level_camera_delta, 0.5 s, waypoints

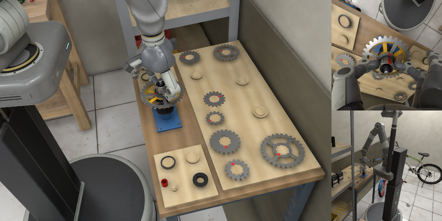R -82 639 688, 0 100 0, -55 0 83, 32, tips 0 -29 158, 30 109 169, 0 27 160, -30 108 170. Base. Camera 1567, -8 73 68, 99 11 0

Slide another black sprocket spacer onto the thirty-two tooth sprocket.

R500504499500500500498t500499500i500500500m500499500r500500500 B500500500
